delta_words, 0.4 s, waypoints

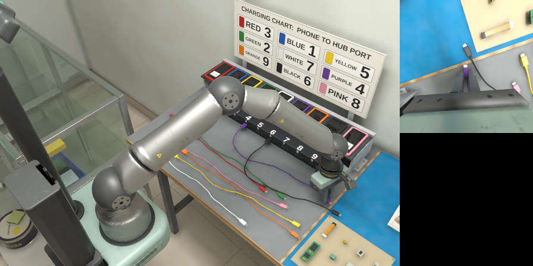R 335 1036 710, 5 100 -8, -87 0 -50, 11. Base. Camera 1879, -5 71 70, 100 7 0

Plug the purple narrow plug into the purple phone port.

R left 44 up 57 away 59 ccw 22 close 11
